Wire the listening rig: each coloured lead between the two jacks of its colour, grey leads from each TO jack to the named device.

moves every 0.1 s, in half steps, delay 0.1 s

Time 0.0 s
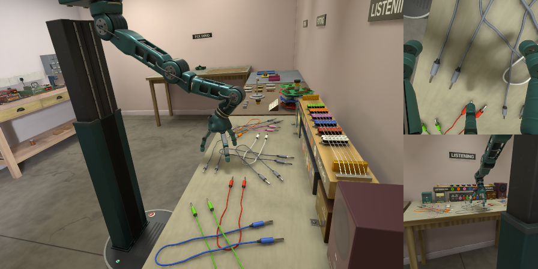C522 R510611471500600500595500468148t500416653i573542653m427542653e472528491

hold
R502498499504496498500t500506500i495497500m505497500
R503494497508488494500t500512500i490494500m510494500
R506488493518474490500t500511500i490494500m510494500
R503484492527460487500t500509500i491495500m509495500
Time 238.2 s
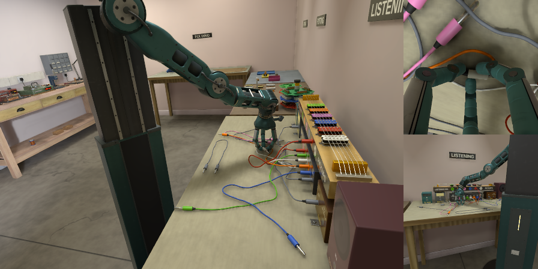C522 R561622493496600494489494401018t500483652i515509652m485509653e507537452

Rt500503499i496498498m505497497
Rt500510495i487492492m515491492
Rt500516491i479488486m524486485
Rt500517491i477487485m526485483
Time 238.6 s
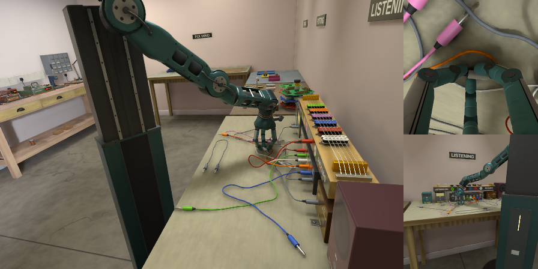C522 R561622493496600494489494401012t500487651i512507651m486508652e507537452

Ri479488486
Ri481489487
hold
R498500499
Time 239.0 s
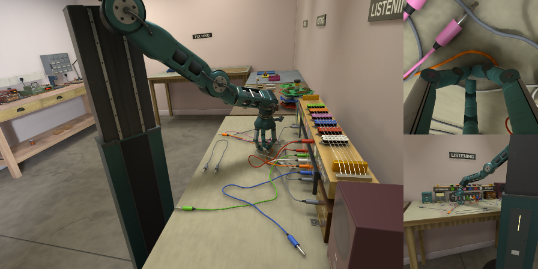C522 R561622493496600494489494401007t500491649i509505650m486508652e507536452

R498490499
R497474498
R497456498500498500500
R494444498500494500500
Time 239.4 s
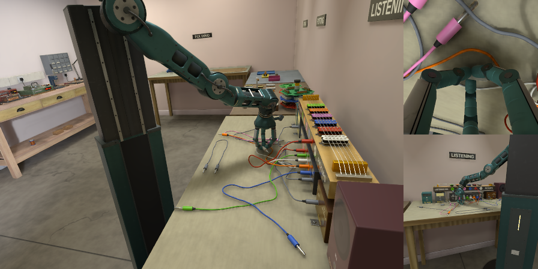C522 R560619492496600494489494401006t500493649i508505650m485508653e504541450

R490434496500490500500
R486430496500486500500
R481434493500480500500
R474444493500472500500
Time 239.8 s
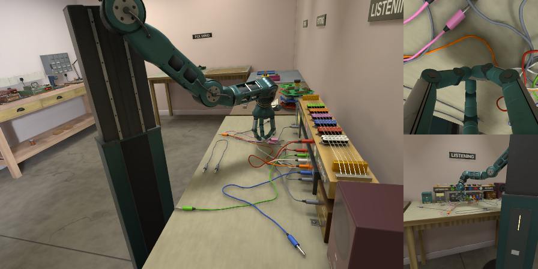C522 R558606492497600494497494400006t500493649i508505650m485508653e500545448

R458476488500452500500
R441508484499434502500
R429518481499424502500
R431514482499424502500
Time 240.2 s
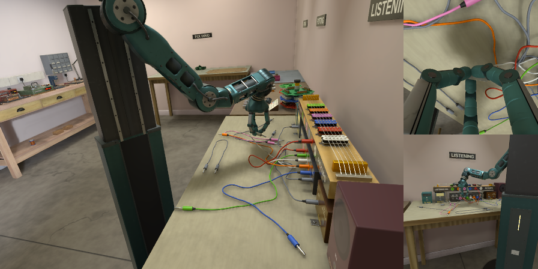C522 R549602489500600493534494406006t500493649i508505650m485508653e495549446

R447534486499442502500
R468560491499462502500
R480572494499478502500
R488566497499486502500
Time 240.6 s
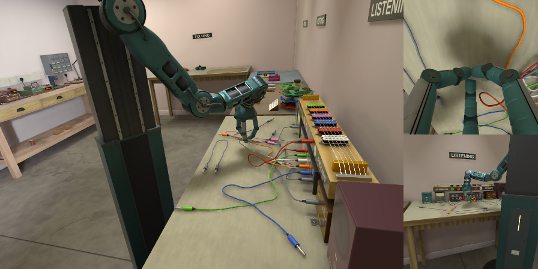C522 R539611486502600493566493425006t500493649i508505650m485508653e491551446

R492554497500492500500
R497542498
R498524499
hold
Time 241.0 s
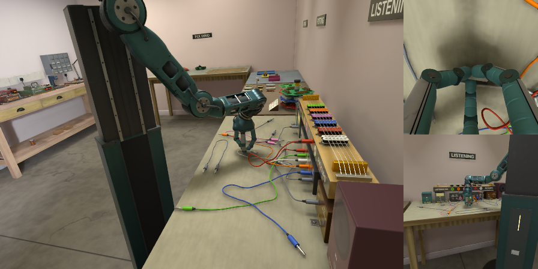C522 R538622486502600493570493429006t500493649i508505650m485508653e491551446

hold
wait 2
Rt500508495i484491489m525486484
Rt500499499i494497496m514492492
Rt500489503i506504501m500500498
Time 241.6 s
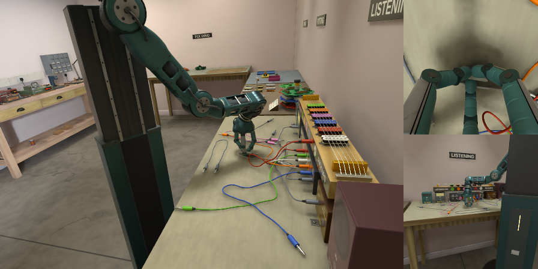C522 R538622486503600493570493428007t500492649i508505650m485509653e491551446

Rt500486504i511506503m496503500
Rt500485504i512507503m495503499
Rt500493502m495503501
Ri503502500m498501500
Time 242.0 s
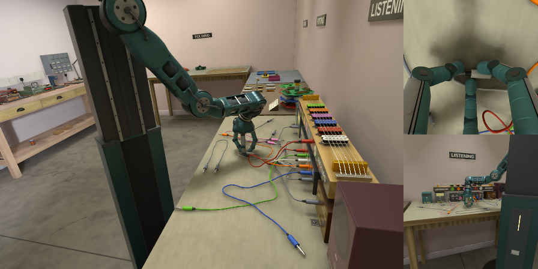C522 R538622486503600493570493428029t500477653i520511652m481511652e491551446

Rt500501500i499500500
R500498500
hold
R500490500
R500478500499498502500
